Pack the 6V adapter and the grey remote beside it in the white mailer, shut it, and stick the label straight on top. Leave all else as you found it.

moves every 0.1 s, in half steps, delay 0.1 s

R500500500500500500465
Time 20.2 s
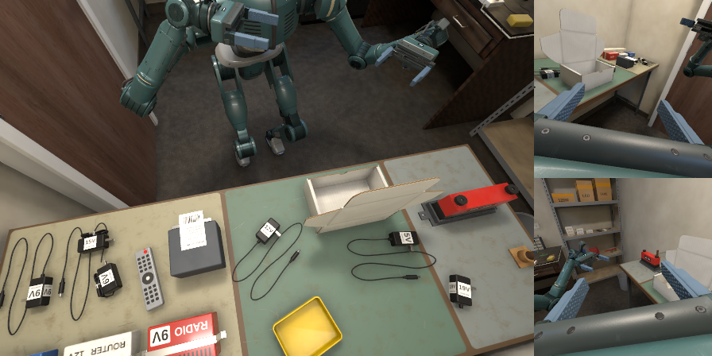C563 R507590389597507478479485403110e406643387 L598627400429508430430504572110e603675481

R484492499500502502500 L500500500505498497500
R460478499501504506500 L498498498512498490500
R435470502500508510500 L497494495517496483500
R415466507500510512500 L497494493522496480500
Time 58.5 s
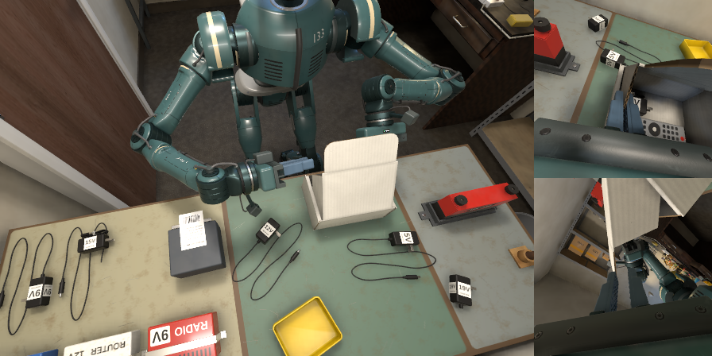C563 R528620318594508532473574562017e424642348 L582643322517560422403497476003e637635394

R503486494528498479500
R503488494524498482500
R501490494519498485500
R500494498512498490500
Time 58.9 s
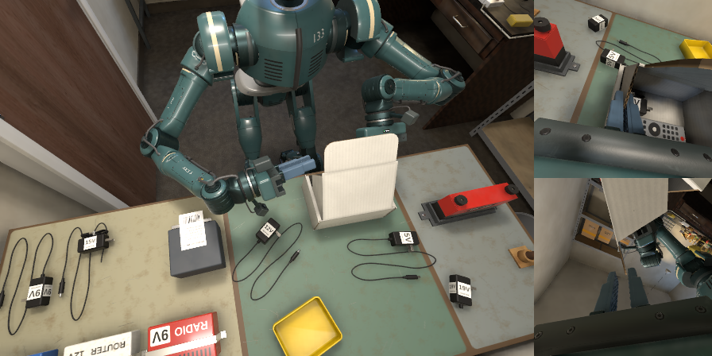C563 R528617317594487533482564575017e427649349 L582643322517560422403497476003e637635394

hold
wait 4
R502500498
hold
hold
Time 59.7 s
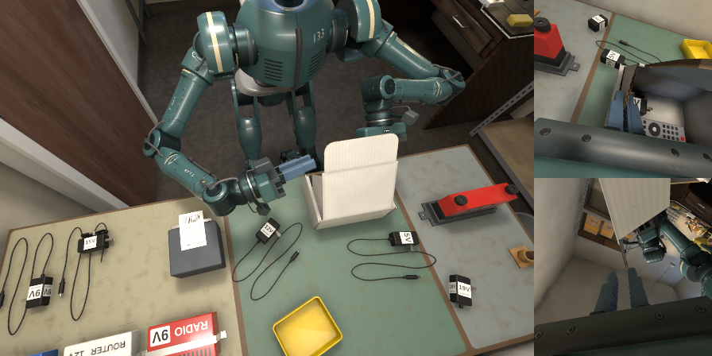C563 R528617317593483533484562577017e428651349 L582643322517560422403497476003e637635394

R504502501
R517500507
R530496516498500500500
R537494519
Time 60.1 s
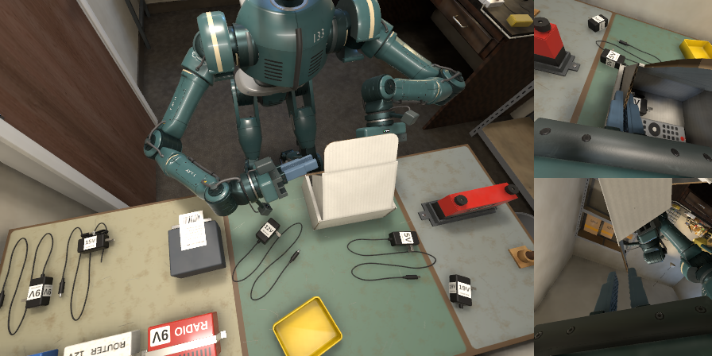C563 R529617317593483533484562577017e429651349 L582643322517560422403497476003e637635394

R541494520498502500500
R541494522498502500500
R535496519498502500500
R521498510
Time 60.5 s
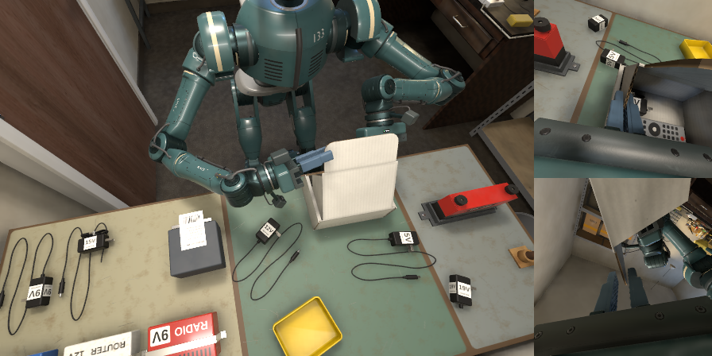C563 R538615322593484533484563576017e433651347 L582643322517560422403497476003e637635394

hold
hold
R500502498500500500483
hold
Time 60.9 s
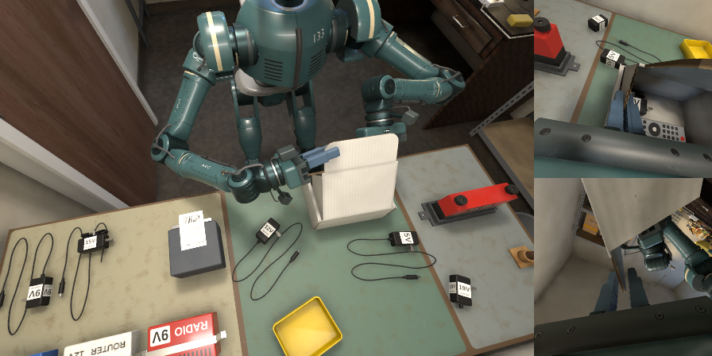C563 R541615324593484532485563576017e434651346 L582643322517560422403497476003e637635394

R500500500
hold
hold
hold
L502504498502500498513
